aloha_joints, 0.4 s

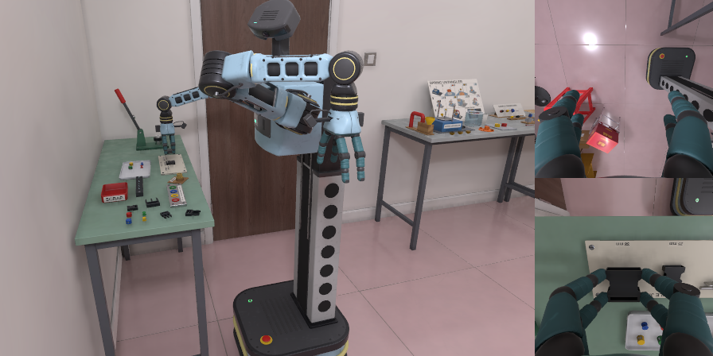R joints 88 84 -105 72 95 -74 -103, 405 -597 52, 0 1 -100, -1 100 1, 42, tips 19 -29 131, 19 29 131, -19 29 131, -19 -29 131. L joints 114 9 61 129 -124 -92 -55, 77 495 297, 0 0 -100, 0 -100 0, 112, tips 19 66 131, 19 -66 131, -19 -66 131, -19 66 131. Torso joints 657. Base. Camera 485 1253 590, -28 -89 -36, -96 30 0
[1.995, 0.149, 1.069, 2.253, -2.166, -1.614, -0.952, 1.00, 0.019, 0.066, 0.131, 0.019, -0.066, 0.131, -0.019, -0.066, 0.131, -0.019, 0.066, 0.131, 1.537, 1.469, -1.834, 1.262, 1.664, -1.290, -1.797, 0.37, 0.019, -0.029, 0.131, 0.019, 0.029, 0.131, -0.019, 0.029, 0.131, -0.019, -0.029, 0.131, 0.657, 0.000, 0.000, 0.000]

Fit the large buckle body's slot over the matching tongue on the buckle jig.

[1.994, 0.149, 1.069, 2.253, -2.165, -1.614, -0.952, 1.00, 0.019, 0.066, 0.131, 0.019, -0.066, 0.131, -0.019, -0.066, 0.131, -0.019, 0.066, 0.131, 1.516, 1.462, -1.843, 1.255, 1.668, -1.259, -1.797, 0.24, 0.019, -0.023, 0.130, 0.019, 0.019, 0.129, -0.019, 0.019, 0.129, -0.019, -0.019, 0.129, 0.657, 0.000, 0.000, 0.000]
